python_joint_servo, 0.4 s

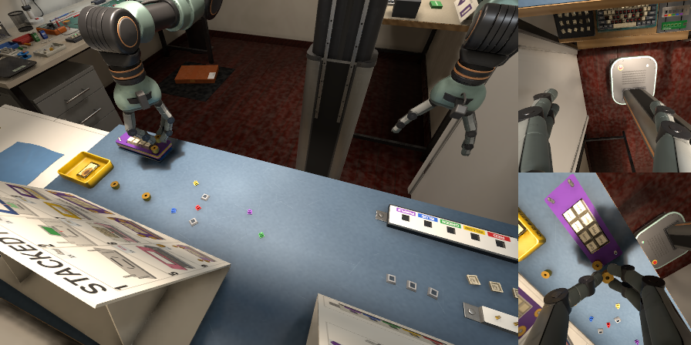R joints -2 21 102 21 -98 -143, 405 -343 77, 1 0 -100, -84 54 -1, 6, tips 0 -11 145, 12 12 146, -12 12 146. L joints -46 12 132 9 -85 90, 173 263 62, -1 -1 -100, -13 -99 1, 126, tips 0 75 145, 12 -74 147, -12 -74 147. Torso joints 902. Base. Camera 749 74 471, -61 -27 -75, -37 93 -3
right.servo_j([-0.043, 0.373, 1.779, 0.373, -1.717, -2.492])
right.gripper.move(0.006)
right.move_thumb(0.000, -0.011, 0.145)
right.move_index(0.012, 0.012, 0.146)
right.move_middle(-0.012, 0.012, 0.146)
left.servo_j([-0.806, 0.207, 2.302, 0.151, -1.492, 1.577])
left.gripper.move(0.126)
left.move_thumb(0.000, 0.075, 0.145)
left.move_index(0.012, -0.074, 0.147)
left.move_middle(-0.012, -0.074, 0.147)
torso.move(0.902)
base.move(0.000, 0.000, 0.000)

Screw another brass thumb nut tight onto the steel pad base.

right.servo_j([-0.137, 0.440, 1.819, 0.433, -1.660, -2.811])
right.gripper.move(0.000)
right.move_thumb(0.000, 0.003, 0.139)
right.move_index(0.012, 0.002, 0.142)
right.move_middle(-0.012, 0.002, 0.142)
left.servo_j([-0.805, 0.207, 2.301, 0.151, -1.492, 1.577])
